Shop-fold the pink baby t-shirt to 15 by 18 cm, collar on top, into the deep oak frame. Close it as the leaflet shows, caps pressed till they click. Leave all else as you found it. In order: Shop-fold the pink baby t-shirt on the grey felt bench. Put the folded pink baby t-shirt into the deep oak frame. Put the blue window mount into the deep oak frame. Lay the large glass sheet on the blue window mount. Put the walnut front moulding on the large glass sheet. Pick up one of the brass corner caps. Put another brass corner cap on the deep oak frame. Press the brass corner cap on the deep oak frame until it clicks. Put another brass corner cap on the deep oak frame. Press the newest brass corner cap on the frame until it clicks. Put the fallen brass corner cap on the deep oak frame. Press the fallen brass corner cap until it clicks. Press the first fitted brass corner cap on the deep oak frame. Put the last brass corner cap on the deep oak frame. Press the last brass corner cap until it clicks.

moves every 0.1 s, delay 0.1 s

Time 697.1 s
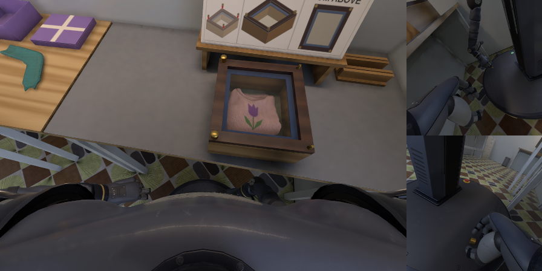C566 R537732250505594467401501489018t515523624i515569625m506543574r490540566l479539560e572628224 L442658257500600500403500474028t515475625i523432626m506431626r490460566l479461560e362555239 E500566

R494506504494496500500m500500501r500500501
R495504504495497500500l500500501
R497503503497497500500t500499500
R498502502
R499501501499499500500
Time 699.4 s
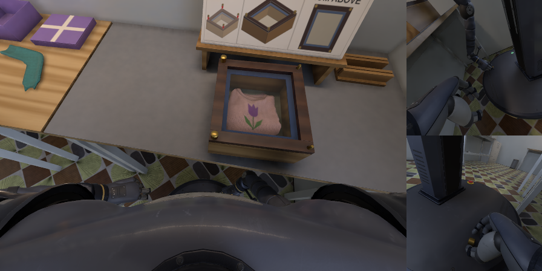C566 R534738251508591459402499480014t515527624i515568625m506543575r490540566l478539559e566630239 L442658257500600500403500474028t515475625i523432626m506431626r490460566l479461560e362555239 E500566

Rt500504500i500496500
Rt500504500i500496500
Rt500504500i500496500
Rt500499500i500496500
Rt500498500i500496500
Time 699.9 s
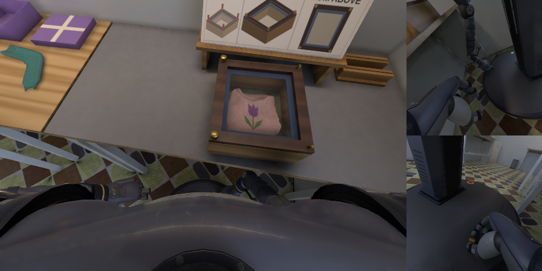C566 R534738251508591459402499480005t515533624i516562625m506543575r490540566l478539559e566630239 L442658257500600500403500474028t515475625i523432626m506431626r490460566l479461560e362555239 E500566

Ri501495500
Ri500497500
Rt500505499i500497499m500500499r500500499
Rm500500497r500500497l501500498
Rt500506499i500497499
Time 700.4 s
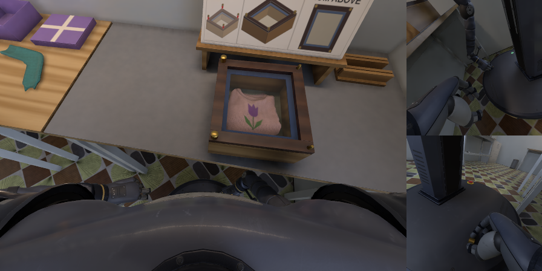C566 R534738251508591458402499480004t515531624i516558625m506543574r490540566l478539559e566630239 L442658257500600500403500474028t515475625i523432626m506431626r490460566l479461560e362555239 E500566

Rm500500497r500500497l501500497
Ri501496499m500500497r500500497
Rt500503499m500500497l500501498
Rr500501498
hold
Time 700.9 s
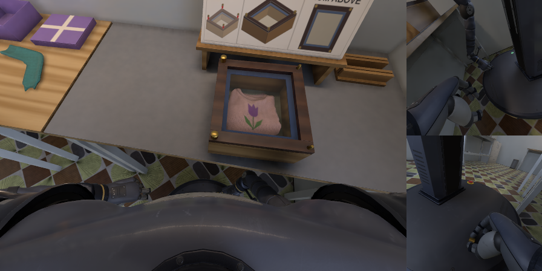C566 R534738251508591459402499480002t515533624i516558625m506544570r490540562l479539556e566630239 L442658257500600500403500474028t515475625i523432626m506431626r490460566l479461560e362555239 E500566

hold
hold
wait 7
R500499500
R500498500
R500497500
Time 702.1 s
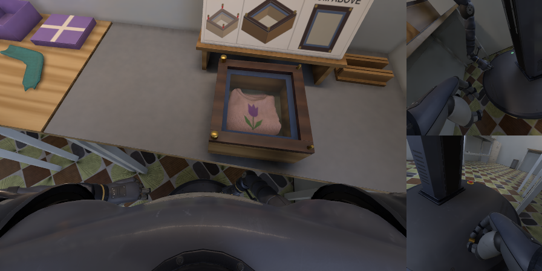C566 R534737251508591458402499480002t515533624i516557625m507544569r490541561l479540555e566630239 L442658257500600500403500474028t515475625i523432626m506431626r490460566l479461560e362555239 E500566

R500497500t501504499m500500499
R501497500t500503499l500500499
R501497500t500502500
hold
Rt499501501i499499501m500500506r500499505l501499505
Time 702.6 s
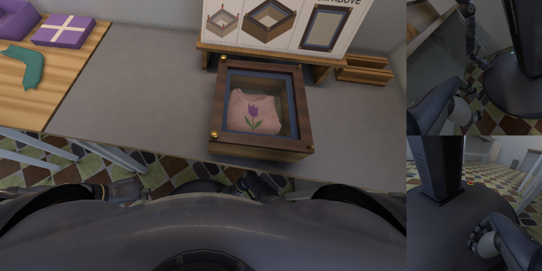C566 R534736251508591459402499480000t516537623i517554624m507544568r490541561l478540555e567630237 L442658257500600500403500474028t515475625i523432626m506431626r490460566l479461560e362555239 E500566

Rt499501501
Rt500502501i500498501
Rt500497500i500501500l500500501
Rt500495501
Rt500494501
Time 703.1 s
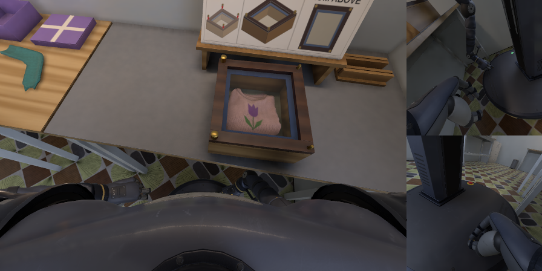C566 R534736251508591459402499480000t515537624i516553625m507543574r490540566l479539559e567630237 L442658257500600500403500474028t515475625i523432626m506431626r490460566l479461560e362555239 E500566

Rt499493501i500503501
Rt498493501i500503501
Rt498493501i500503501
Rt498493501i500503501
Rt499493501i500503501
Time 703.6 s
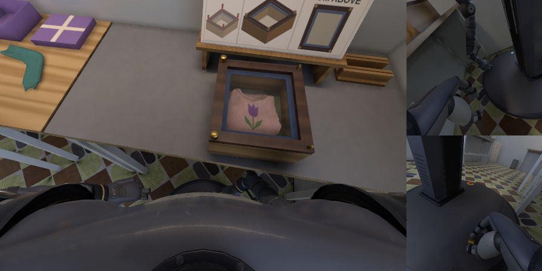C566 R534736251508591459402499480008t513527626i516558626m507544574r490540566l479539559e567630237 L442658257500600500403500474028t515475625i523432626m506431626r490460566l479461560e362555239 E500566

Rt499492501i500503501
Rt499492501i500503501
Rt499492500i500504501
Rt499492500i501504501
Rt499492499i501501500
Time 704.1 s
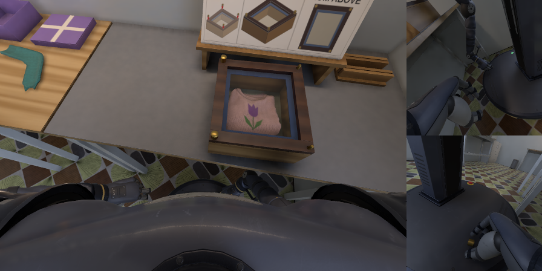C566 R534736251508591459402499480023t511515627i516564628m507544574r490540566l479539559e567630237 L442658257500600500403500474028t515475625i523432626m506431626r490460566l479461560e362555239 E500566

Rt499492499i501501500
Rt499492499i501501500
Rt499492499i501504500
Rt499493499
Rt499493499i501504501
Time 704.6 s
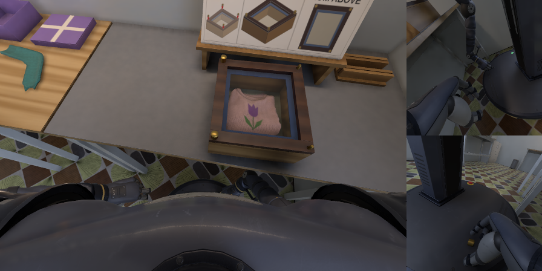C566 R534736251508591459402499480037t510503626i518566628m507544574r490540566l479539559e567630237 L442658257500600500403500474028t515475625i523432626m506431626r490460566l479461560e362555239 E500566

Rt499493499i501503501
Rt499493498i501504500
Rt499493498i501501500
Rt499493498i501501500
Rt499493498i501502500
